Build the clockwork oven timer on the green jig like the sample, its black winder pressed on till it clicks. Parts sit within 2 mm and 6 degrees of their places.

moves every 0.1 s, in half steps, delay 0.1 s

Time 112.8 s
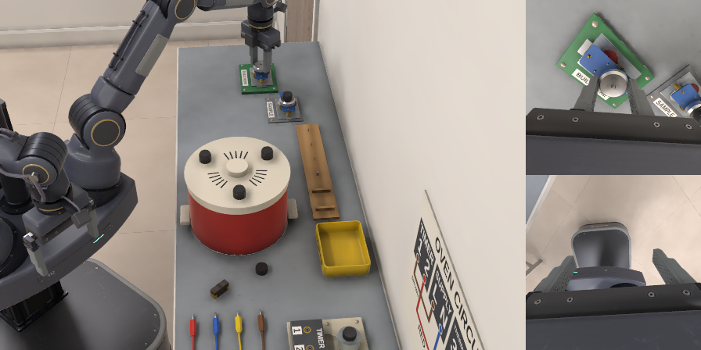C542 R411747468500600500438500422110e334675471 L498779669500600500570500428041e448695614

L497502500
hold
hold
hold
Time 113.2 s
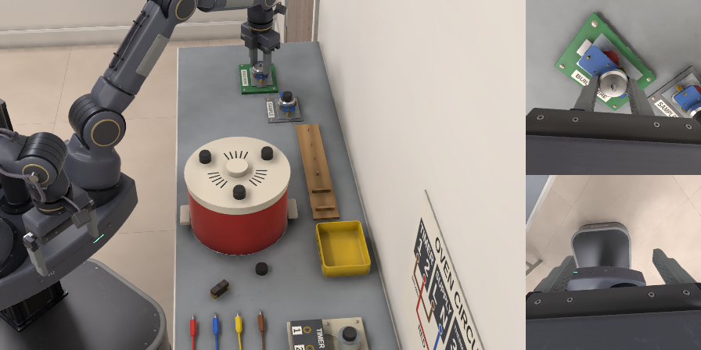C542 R411747468500600500438500422110e334675471 L498780669500600500570500428041e449695614

hold
L498498499500500500510
L498498499500500500507
hold
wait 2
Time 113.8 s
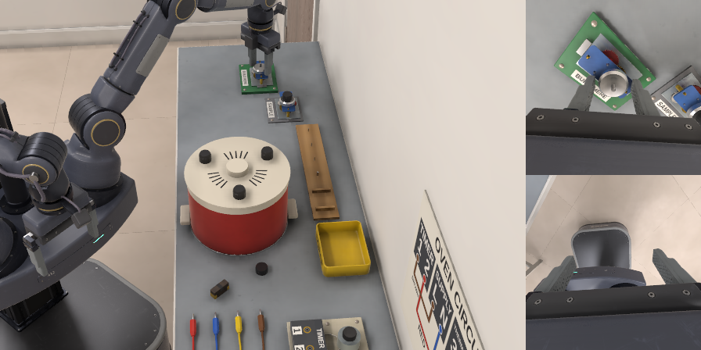C542 R411747468500600500438500422110e334675471 L498780669500600500570500428051e449695614

hold
hold
hold
L497478500
L498456496500500500490
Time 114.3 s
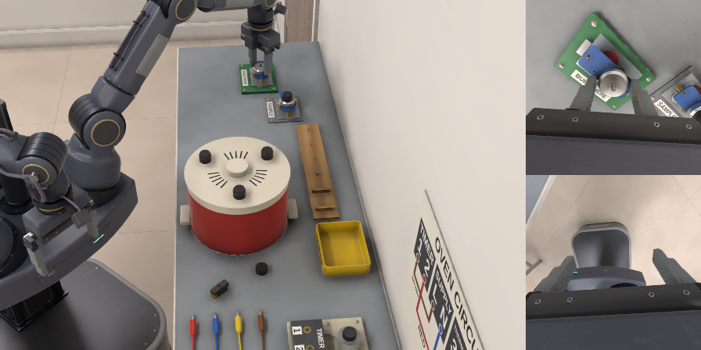C542 R411747468500600500438500422110e334675471 L498779669500600500570500428048e448694613

L498438478501498498500
L498436452501496498500
L499442425503494497500
L500452405503492497500
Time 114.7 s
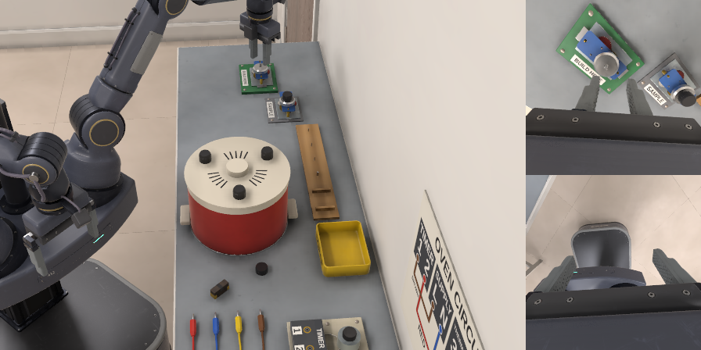C542 R411747468500600500438500422110e334675471 L498766660501600501571500430038e442687608

L498460393503490497500
L500462392503490497500
L498464393503490497500
L497464395503488497500
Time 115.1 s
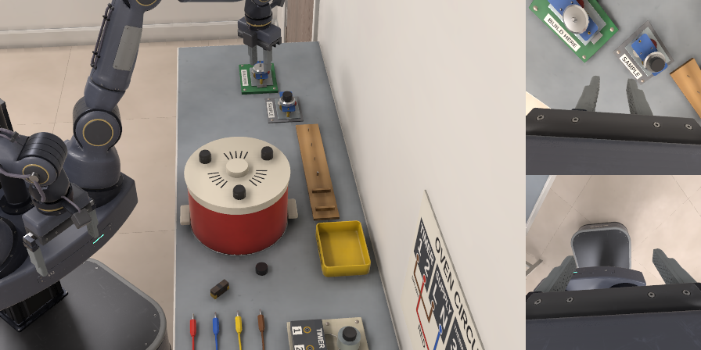C542 R411747467500600500438500422110e334675471 L499759637503600504576500435038e430679601

L500464395503488497500
L500464395504488498500
L498466393504488498500
L498466393503488497500
